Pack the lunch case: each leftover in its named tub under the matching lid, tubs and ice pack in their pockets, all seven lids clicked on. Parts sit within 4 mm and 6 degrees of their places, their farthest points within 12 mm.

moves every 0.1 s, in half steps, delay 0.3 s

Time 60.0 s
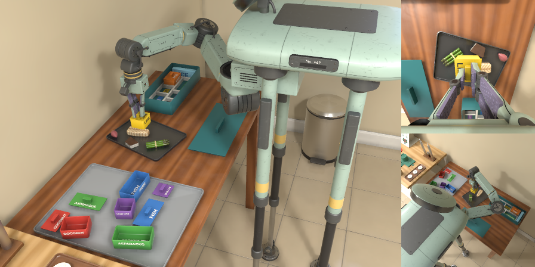C537 R436705568499600499407500537011e505660629

R517500613e574490503
R516500612502502499500e567480498
R516498612
R517500613
R517500613
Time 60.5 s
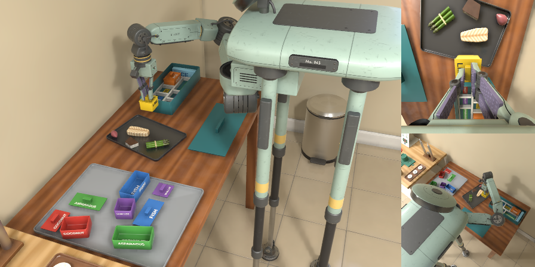C537 R441705598500600500407500537011e525659631

R517500613e535482493
R516500612e527476492
R517498613e518492496
R514502603e508508501
R512508580
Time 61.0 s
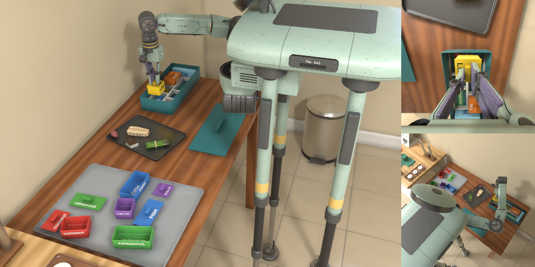C537 R446705628500600500407500538011e535659631

R507510555
R503508526
hold
hold
hold
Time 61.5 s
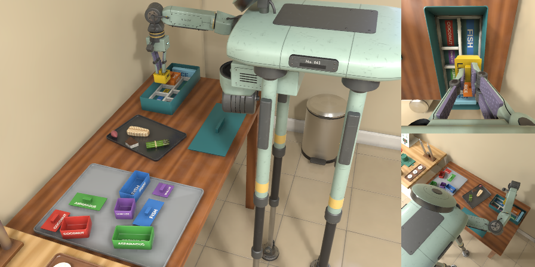C537 R449707649500600500407500538011e536661631

hold
hold
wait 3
R502502516
R503510530500498500500
R504534528
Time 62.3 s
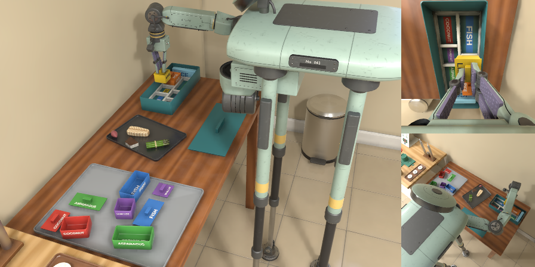C537 R449707650500600500407500538011e536661631

R501556512
R501568504500500500500
R501570502
R500554500
R499534498
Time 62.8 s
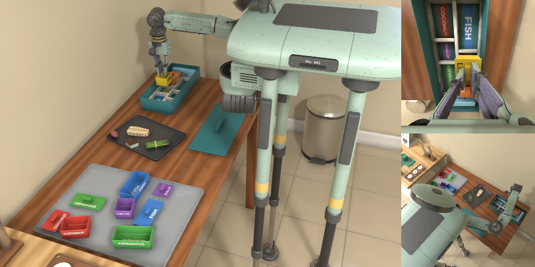C537 R449717654500600500407500537011e536666632

R499516498
hold
hold
R500502500500500500514
hold
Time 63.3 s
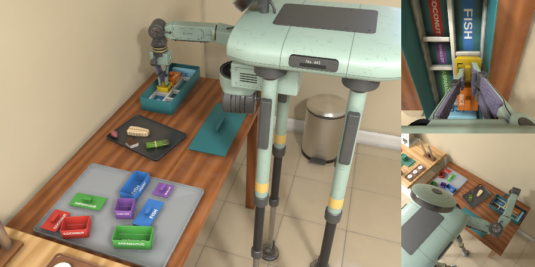C537 R449725654500600500407500537011e537670633

hold
hold
hold
hold
hold
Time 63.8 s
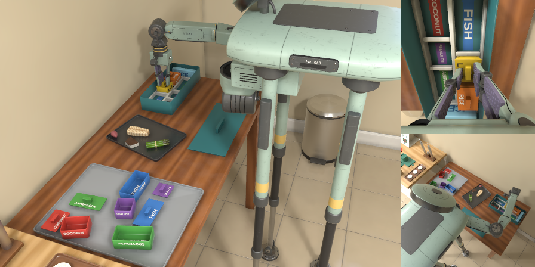C537 R449725654500600500407500537025e537670633

hold
R500484500
R500464497499502498526
R496454488500506500500
R491460472500512500500
R481476444500522500500
R473488417500534500500
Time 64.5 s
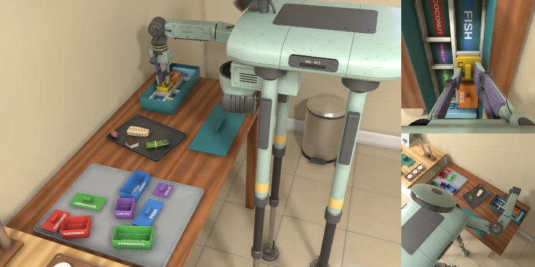C537 R449720654500600500407500538027e537667633

R468496401500546500500
R467498399500554500500
R465500400498558501500
R466502402498560501500
R467500399498564501500
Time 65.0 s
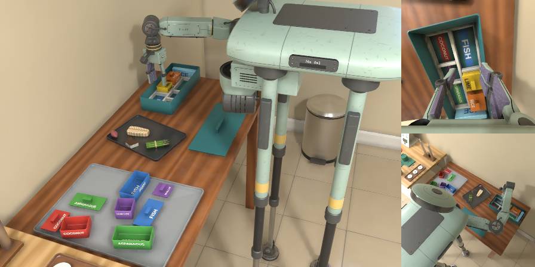C537 R443716635500600500422500563051e532662632

R467500399500566500500
R466500397500566500500
R468500401498562501500
R468504401498560501500e440494491
R466508402498556501500e431512493
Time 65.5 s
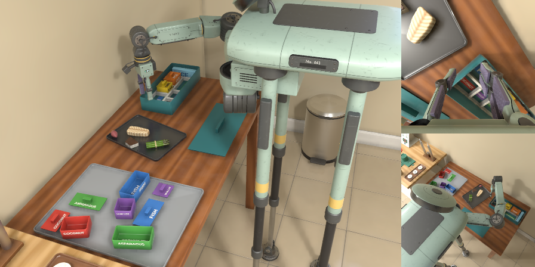C537 R434716608500600501469499595051e520654630

R466520405498550501500e429510490
R472530415498542501500
R482538441500530500500
R489536470500516500500
R495520491498508501500
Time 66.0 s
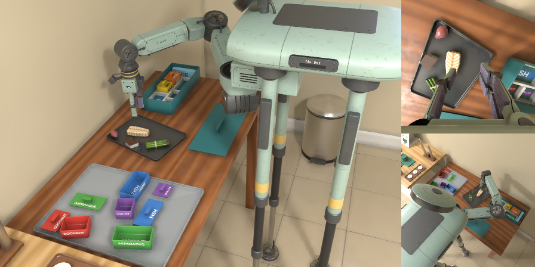C537 R425719583500600500517500598051e503653626

hold
R501500502
hold
hold
hold
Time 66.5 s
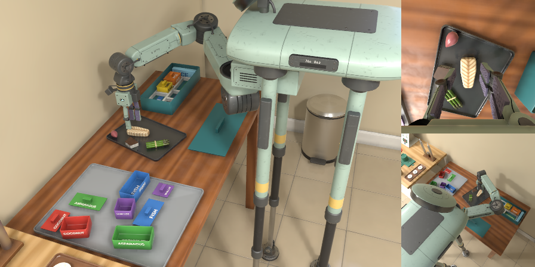C537 R423724576499600500529500596051e499654626

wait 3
R500512500
R500524500
R500532500500500497500
R500532500
R500528500
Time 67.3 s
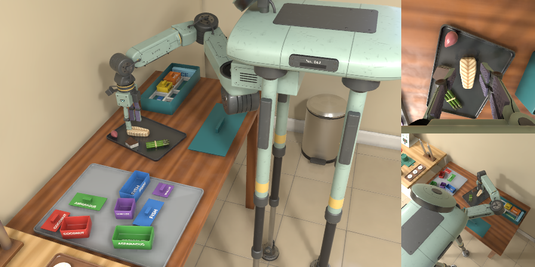C537 R424727577500600500529500596051e499656626

R502520499
hold
R500502500
hold
R498500501500500500486
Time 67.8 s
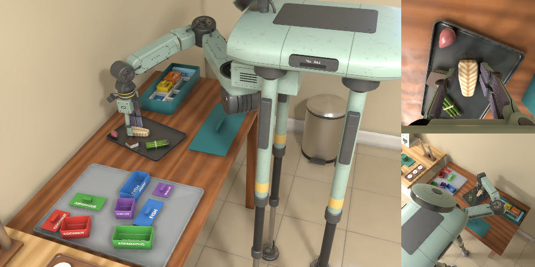C537 R424733576501600500529500596051e498658626

hold
hold
hold
hold
hold
hold
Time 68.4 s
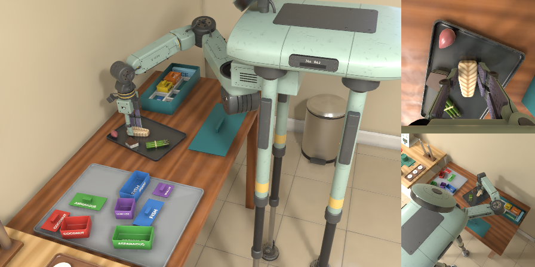C537 R423733577501600500529500596040e497658626

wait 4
R500482500
R502462496500498500500
R502442480501488502500
R505438461500478500500
R509448430500464500500
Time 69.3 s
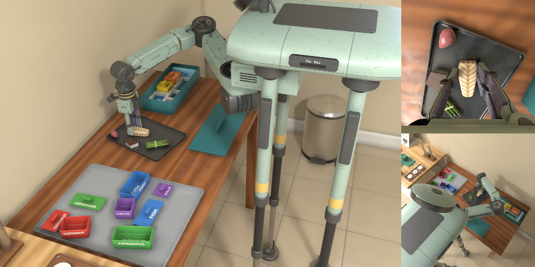C537 R423731577501600500528500596039e498656626

R513466406500452500500
R514480395500442500500
R515488389499436498500
R515494386499432498500
R515498389499432498500
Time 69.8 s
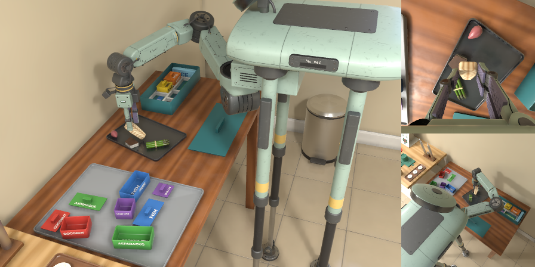C537 R426718560500600501499499600038e490651621

R515500389500430500500
R515500392500432500500
R515500389499434498500
R515500392497438500500
R515500392497446500500
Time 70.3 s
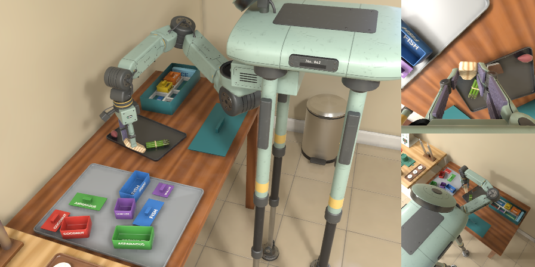C537 R430717531500600501440499580038e470652608

R514500398498454501500
R512500417500468500500
R508500445500482500500
R502500473498492501500
R501500492
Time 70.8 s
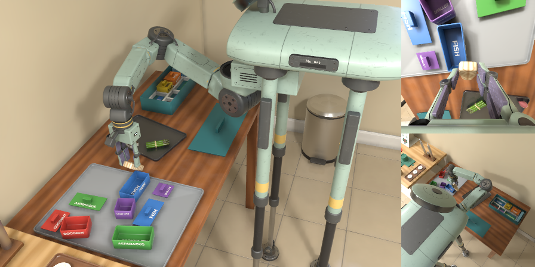C537 R434717503500600501409499541038e453653589

hold
R500500500499500498500
hold
hold
hold
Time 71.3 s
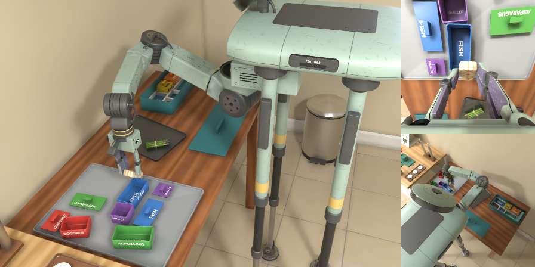C537 R434717498499600500407499536038e452654586

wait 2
R500492500e500504503
R500484500
R499476498
R501470494
R502470483500502500500
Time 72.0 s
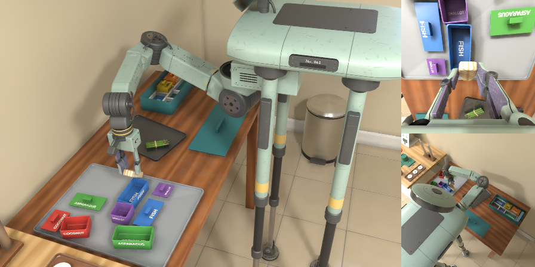C537 R434716498500600500407500536038e451654586

R502476473
R504484464
R505492461500502500500
R503498465
R502502473
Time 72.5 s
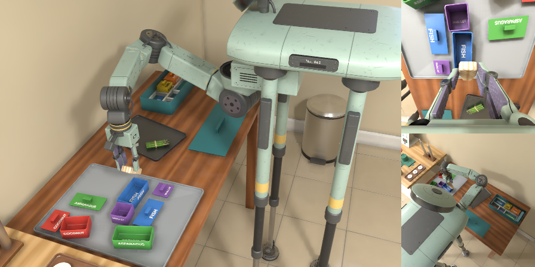C537 R435709492500600500407500537038e450651581

R500506484
R501506492
R500504497
hold
hold
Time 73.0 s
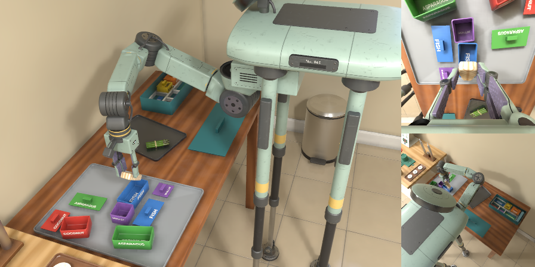C537 R435710486500600500407500538038e448650576

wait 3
R503512500
R504524502498502501500
R503536500
R500540500
R500536500
R500530500
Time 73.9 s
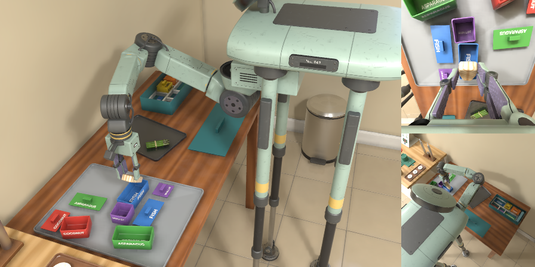C537 R436713486500600499408500539038e447652576

R498524494
R495522487
R493518485
R496516488
R497514492
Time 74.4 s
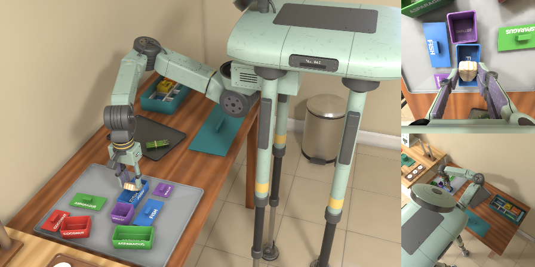C537 R436722485500600499408500539038e446655575

R498512494
hold
hold
hold
hold
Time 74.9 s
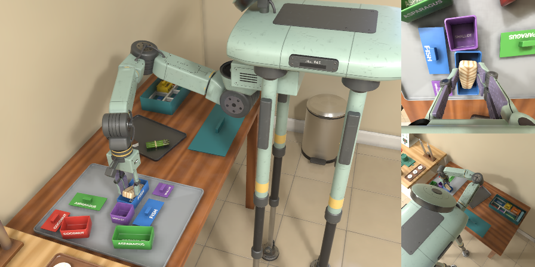C537 R434726483500600500408500539038e444657573

hold
hold
R498498501502496499500
R496498501502492499500
R497500500502494499500
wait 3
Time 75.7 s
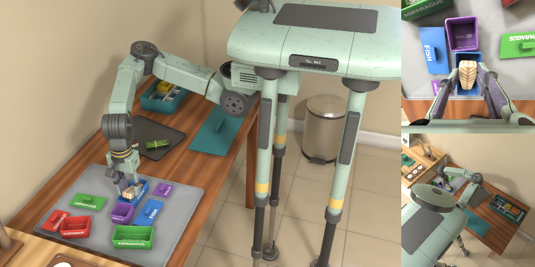C537 R434726483500600500407500536038e444657572

hold
hold
hold
R500500500500500500509
hold
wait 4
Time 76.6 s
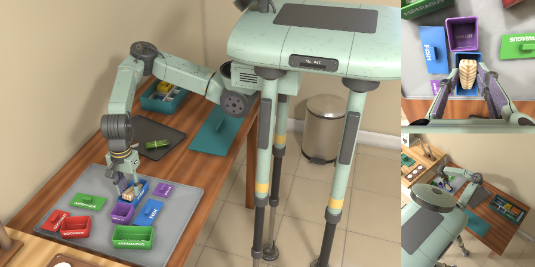C537 R434726483500600500406500535045e444657572

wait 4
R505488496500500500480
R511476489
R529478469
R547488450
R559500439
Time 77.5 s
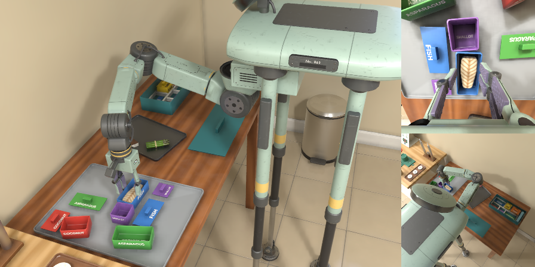C537 R435723482500600500406500535043e444656571

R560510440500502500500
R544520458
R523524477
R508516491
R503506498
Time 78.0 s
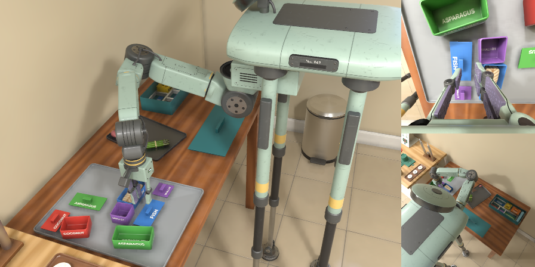C537 R448724468500600501407500536027e441654558

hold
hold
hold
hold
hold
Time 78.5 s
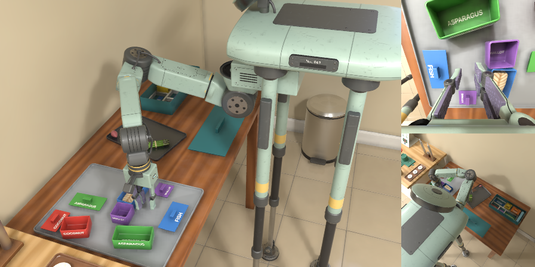C537 R449726467500600500407500536027e441655557

hold
R520500497
R544500491
R575502485498498501500
R589504481
R575516485500498500500
R547528491
R523534497
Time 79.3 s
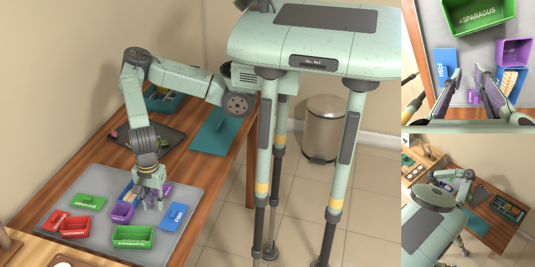C537 R461726465500600500406500535027e441653552

R509530498
R500518500
hold
hold
R500502500500500500490
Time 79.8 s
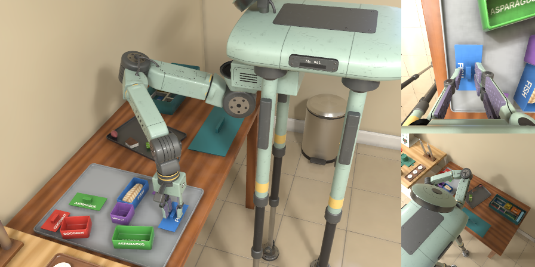C537 R470733463500600500406500535027e440655547

R500502500500500500490
R498502501500500500490
R498502501500500500490
R498502501500500500491
R500502500500500500486
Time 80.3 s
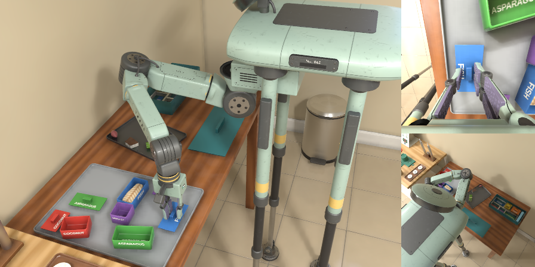C537 R470733463500600500406500535018e440655547

hold
hold
hold
hold
R497480500
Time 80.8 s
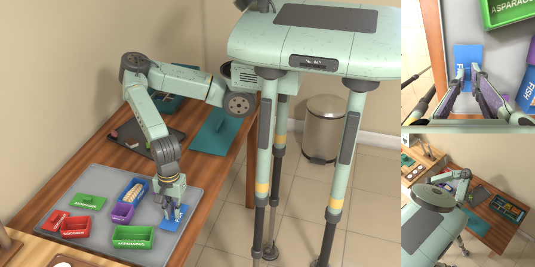C537 R470733463500600500406500535011e440655547

R494458505
R472444522
R448446541500502500500e504508563
R426458558500504500500e500536581
R416474568e507534586
R411486572e515520585
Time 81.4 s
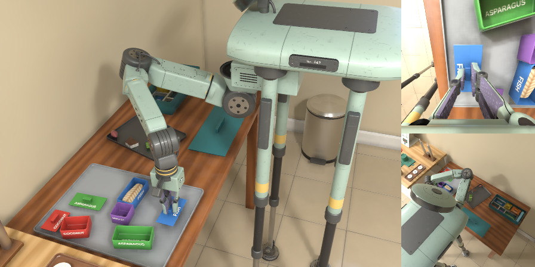C537 R466725466500600500406500535011e441653555

R415492569501502502500
R432498556501504502500
R454500536
R476500518
hold
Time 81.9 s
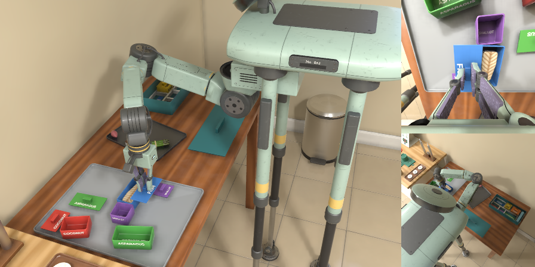C537 R444719484500600499407500538011e445659576

hold
hold
hold
hold
hold
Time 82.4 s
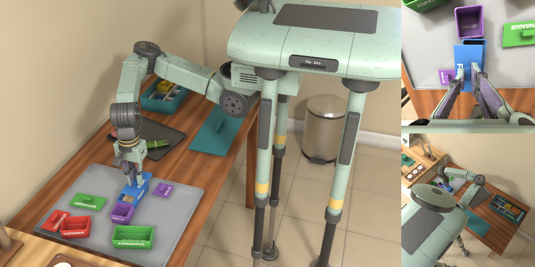C537 R440719487499600500408499538011e446659578

hold
R486502495
R475508494
R475518494
R485526497500500500500
R493526498
R497520500
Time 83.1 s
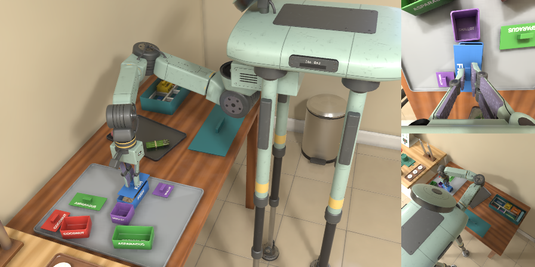C537 R436721486500600500408500538011e445660576

R500516500500500500500
R501516502
R501522502
R501526502
R501526502
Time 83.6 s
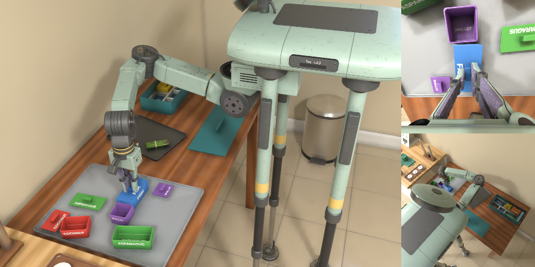C537 R435725486500600500408500538011e444662576

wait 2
R501504502
R501480502
R500442503
R502410509
R501416534
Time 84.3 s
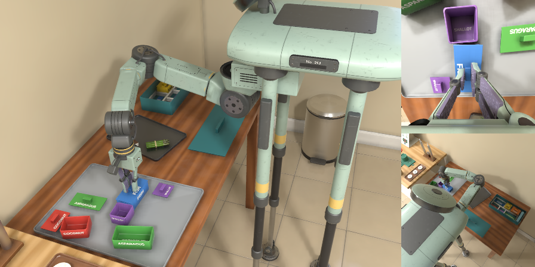C537 R435725486500600500408500538011e444662576

R501438566
R503460594
R504478606e550510590
R503490614e557522595
R503496614
